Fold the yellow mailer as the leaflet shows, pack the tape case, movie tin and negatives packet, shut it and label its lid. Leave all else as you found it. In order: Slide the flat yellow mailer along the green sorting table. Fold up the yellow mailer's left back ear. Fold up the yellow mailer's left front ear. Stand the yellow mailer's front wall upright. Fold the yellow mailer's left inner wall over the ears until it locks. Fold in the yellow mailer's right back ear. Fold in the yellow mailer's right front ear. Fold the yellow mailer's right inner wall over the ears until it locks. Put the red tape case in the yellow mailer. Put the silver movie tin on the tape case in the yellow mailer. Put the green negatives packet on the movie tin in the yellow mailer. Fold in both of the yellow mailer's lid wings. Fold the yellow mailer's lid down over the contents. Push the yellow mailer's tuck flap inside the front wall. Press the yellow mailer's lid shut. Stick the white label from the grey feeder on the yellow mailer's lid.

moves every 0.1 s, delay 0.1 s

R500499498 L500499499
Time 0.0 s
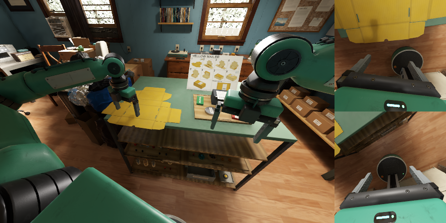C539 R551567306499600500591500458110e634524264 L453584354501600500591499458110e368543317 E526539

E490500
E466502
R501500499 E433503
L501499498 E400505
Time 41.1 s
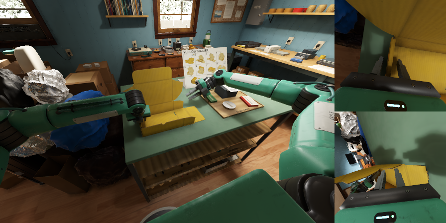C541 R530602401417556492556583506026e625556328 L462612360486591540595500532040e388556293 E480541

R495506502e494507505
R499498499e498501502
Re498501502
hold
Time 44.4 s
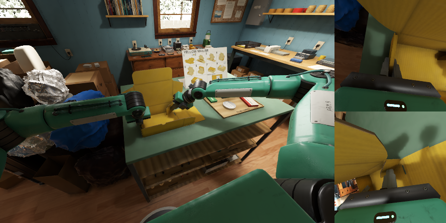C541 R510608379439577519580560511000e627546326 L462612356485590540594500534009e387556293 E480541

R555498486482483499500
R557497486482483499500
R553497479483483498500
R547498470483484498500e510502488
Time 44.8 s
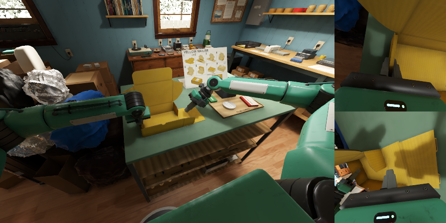C541 R533608374440579486578561515000e635551318 L462612356486591540594500534009e386556293 E480541

R536498456484485497500
R524498449485487497500
R500499458490491498500
R478500475
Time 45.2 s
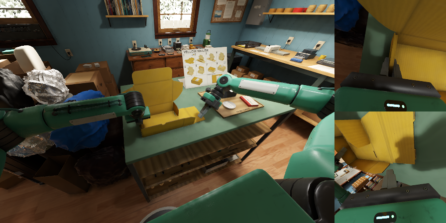C541 R546608357449575459577562517000e639552314 L462611356486591540594500534009e386556293 E480541

R465500485
R465500490
R472499507e480494523
R479499525e475492527
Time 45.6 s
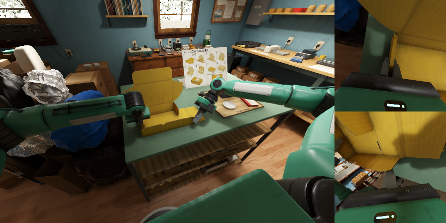C541 R533608352450575457577562517000e633551321 L462612356486591540594500534009e387556293 E480541

R477499531e471493529
R471499525e470495528
R465499512e472495524
R463499498
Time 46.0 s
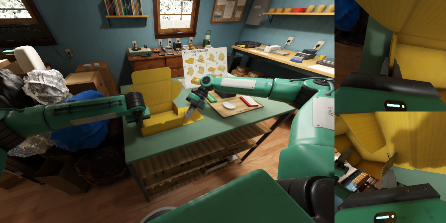C541 R522609363450575456577562517000e621548331 L461612356485591539594501535010e387556293 E480541

R468499481
R475498471
R486499478
R495499491
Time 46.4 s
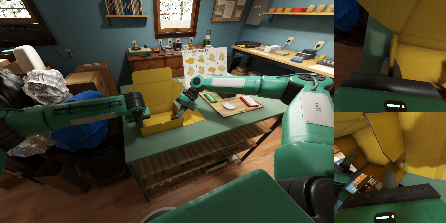C541 R511608355450575456577562517000e618547334 L462612356485591540594500534009e387556293 E480541

hold
hold
hold
hold
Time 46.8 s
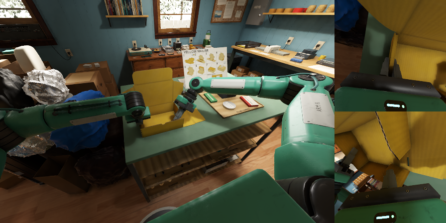C541 R510608355450575457577562517000e618547334 L462612356486591540594500533009e387556293 E480541

R500499498
hold
R500499498
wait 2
R515497515503503503500
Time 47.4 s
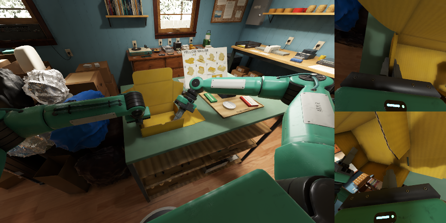C541 R511608355450575457577562517000e618548334 L462612356486591540594500533009e387556293 E480541

R531496531506505506500e522505483
R544496535507505508500e525507479
R546496529506504509500e524508478 L501498498
R547496527505503509500
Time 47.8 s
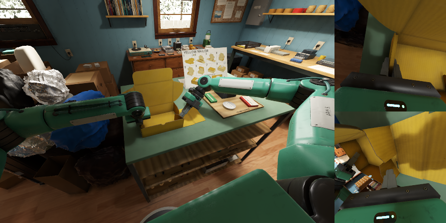C541 R524607366441573465572567518000e629550325 L462612356486591540594500534009e387556293 E480541

R547495527505503508500
R548496526505503508500 L499499499
R547498525505503508500 L499500499501500499500
R544506521504502506500e507505492 L498499498502500494500
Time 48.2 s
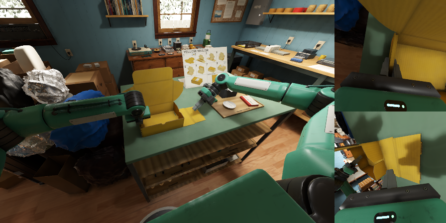C541 R544605378430566473564575519000e637554317 L462611356486591540594500534009e386556292 E480541

R537514515e502503498 L496498498504500489500
R515519505e498503503 L496498498504500488500
R491520496 L497499498503500490500
R474513491
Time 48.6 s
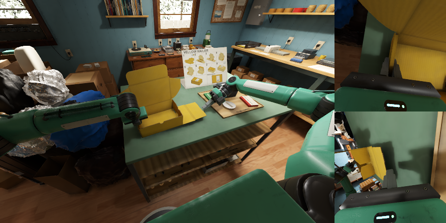C541 R555613384427564475561577521000e637556316 L461612355498590544593486533009e379560287 E480541

R469503489500500500500
R477486492 L501499499500500502500
R488474495 L501499499499500505500
R490468496 L501499499498500507500
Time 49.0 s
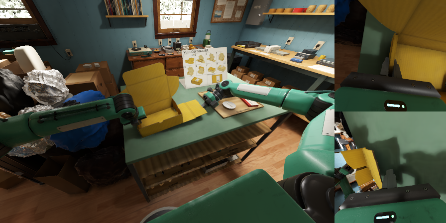C541 R545612380427564475561577520000e636556317 L461612355498590544593485533009e380559288 E480541

R485470494e497492503 L501499499497500508500
R480471493e496489504 L501500500497500508500
R479473492 L501500500498500508500
R486482494 L500499499499500506500
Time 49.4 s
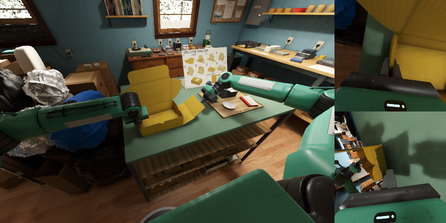C541 R538600378428564475561577521000e635552318 L462612356489591541594496534009e385557292 E480541

hold
hold
hold
hold
R483496495499499503540
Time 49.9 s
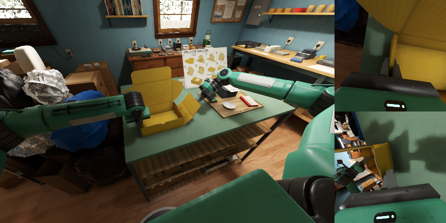C541 R536597377428564475561577521000e635552318 L462611356486591540594499534009e386556292 E480541

R467493490498499506540
R458493487499499505540
R460496486500500500532
R463500486504500490500e480486519
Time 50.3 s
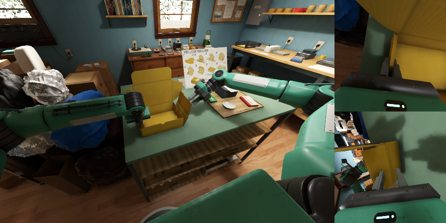C541 R524595374424560473556580520052e631552323 L462612356486591540594500534009e386556292 E480541

R467505488507500480500e473475523
R474510491509500474500e469471524
R483515494510500471500e465471524
R492517497510500470500e463469522
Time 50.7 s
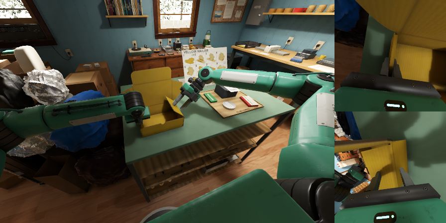C541 R512598370445581480576559527055e619541332 L461612356486591540594500534009e387556293 E480541

R498517499511501471500e460469520
R501516500512501473500e463472516
R503515502514501476500e465475513
R501511505519502482500
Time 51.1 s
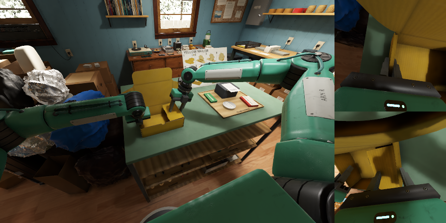C541 R511605369480598496592520533055e605529338 L462612356485591540594500534009e387556293 E480541

R500507508524501488500e483488505
R500506510527500493500e492501504
R501507512528499496500
R501507513528498497500
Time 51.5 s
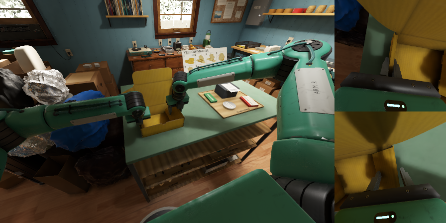C541 R511609373495595529594494534055e601526339 L462612356485591540594500534009e387556293 E480541

R501506513526498498500e499517507
R501503508517499500500
R502501503507500500500 L500499499
hold
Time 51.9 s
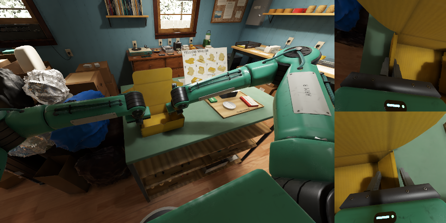C541 R511611377495583556593484533056e601531341 L462612356485591540594500534009e387556293 E480541

hold
R500499500500500499460
R502499500501500499460
R503499500501500499460
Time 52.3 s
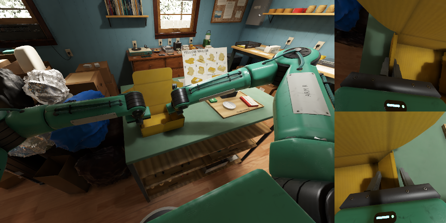C541 R512611377496583556593482533035e601531341 L462612356485591540594500534009e387556293 E480541

R502500499500500499490
R501502499499501500490
R499501500499501503490
R499500499498501507490
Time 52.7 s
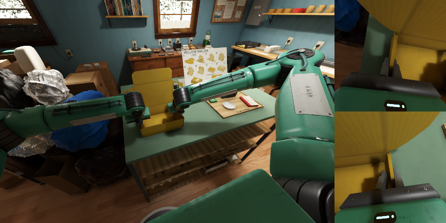C541 R513611378493583555593486533016e605532339 L461612356485591540594501534009e387556293 E480541

R498501498497500507493
R499501499498500504494
R499501499500501500495
R499501498501501498495
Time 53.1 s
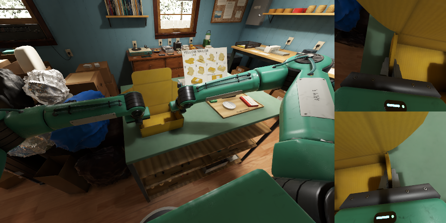C541 R513611378484584552594497534009e609534337 L461612356485591540594501534009e387556293 E480541

R498501498501501498495
hold
R499501499501501497507
R500506499
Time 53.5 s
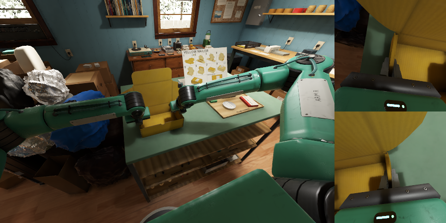C541 R513611378483584552594498534009e609534337 L461612356485591540594501534009e387556293 E480541

R502513500501501498507
R502521500500501499507
R502528500500501499500
R502526500500501499507e493507506
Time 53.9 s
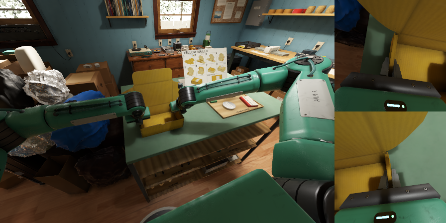C541 R513613379483583552594498534011e610537339 L462612356485591540594501534009e387556294 E480541

Re493502505
hold
hold
R502504501501501498540 L501498499500500500495
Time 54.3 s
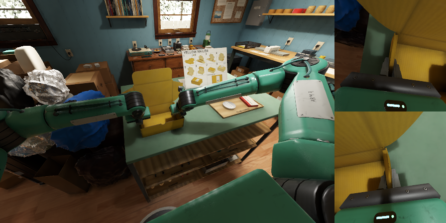C541 R513616378483584551594498534010e609536339 L462612356485591540594500534009e387556294 E480541

R502495500501501498540 L501498499500500500495
R501475496500501499540 L501499499500500499495
R501456491497501500540
R503446487495500501540e511477486 L499498498
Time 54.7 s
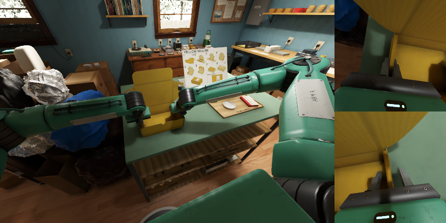C541 R514610377485585550594497533073e611533336 L462612356486591540594500534009e387556292 E480541

R507448486494500500526 L497498498
R518454487491501499500 L485497496500502500500
R529461488489502497500 L472496494500503500500
R537465488487502496500 L464494492
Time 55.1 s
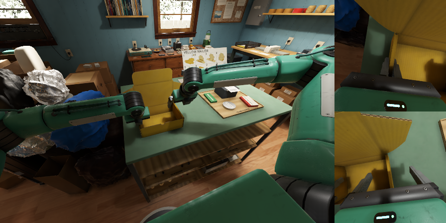C541 R519590372486590540595501533110e619527328 L458611355486591540595500532009e382556289 E480541

R541466488487502496500 L463493491501502500500
R544467489486502496500e522500479 L464493491501503500500e471495475
R544467489486503496500 L464493492500503500500e472495473
R544467489487503496500 L463494492500503500500
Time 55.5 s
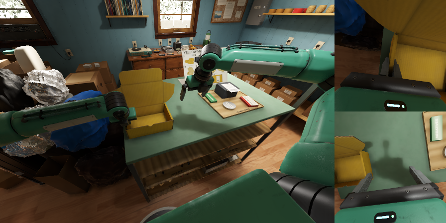C541 R537576368492597523595501530110e629527319 L443609352487590541596500529009e370554279 E480541

R544467489487503496500 L466495492500502499500
R544467489486502495500 L478496495500501499500
R541468489487502495500
R527480493492502497500
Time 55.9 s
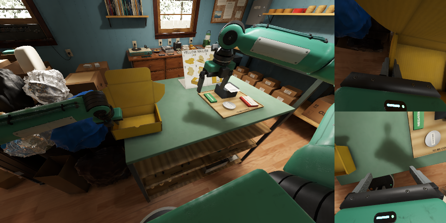C541 R555563364498600505596501527110e634529314 L432607349489591541597500526009e364555271 E480541

R511492497
R501499499499500499500
hold
hold
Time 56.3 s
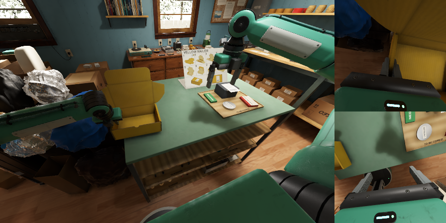C541 R559559363500600500597500526110e635529313 L432607349489591541597500526009e364555271 E480541

B500499500
B499494501
B499483502
B498470504
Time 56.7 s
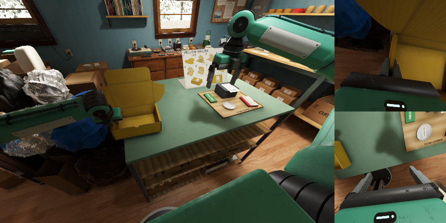C541 R559559363500600500597500526110e637529314 L432608350489591541597500526009e366555272 E480541

R504500500 B497458506
B496448508
B495440508
L501499499 B495436509
